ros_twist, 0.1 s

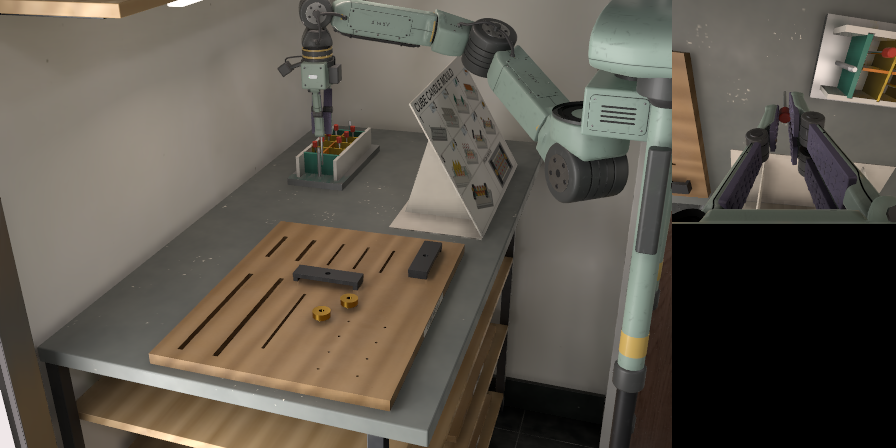R 791 -67 166, -1 0 -100, 22 -98 -1, 9. Base. Camera 24 1371 690, 41 -81 -42, -90 -44 -3

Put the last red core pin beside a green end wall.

twist: {linear: {x: 0.000, y: 0.000, z: 0.000}, angular: {x: 0.00, y: 0.00, z: 0.00}}
gripper: {position: 0.000}
cmd_vel: {linear: {x: 0.107, y: -0.085}, angular: {z: -0.36}}
